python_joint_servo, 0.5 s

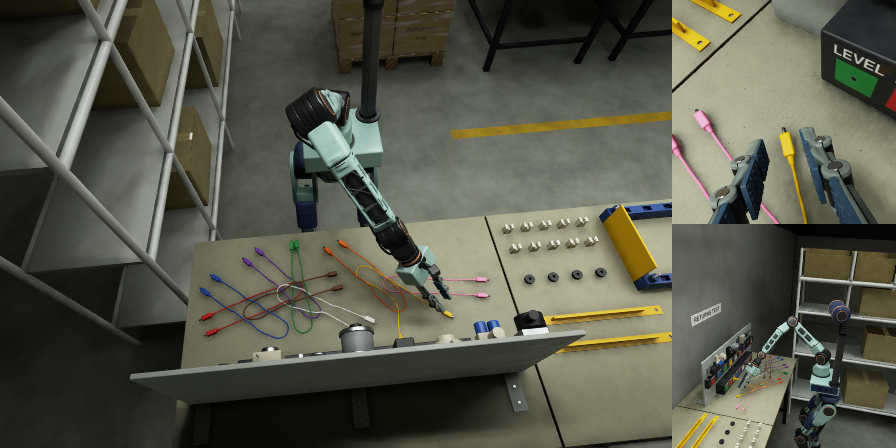R joints 17 46 40 106 3 5 -49, 606 260 81, 39 51 -76, 79 -61 0, 34. Torso joints 377. Base. Camera 993 -42 1164, -53 2 -85, 9 100 -3
arm.servo_j([0.289, 0.807, 0.699, 1.857, 0.047, 0.084, -0.852])
arm.gripper.move(0.034)
torso.move(0.377)
base.move(0.000, 0.000, 0.000)

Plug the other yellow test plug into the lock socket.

arm.servo_j([0.266, 0.834, 0.683, 1.844, 0.042, 0.067, -0.852])
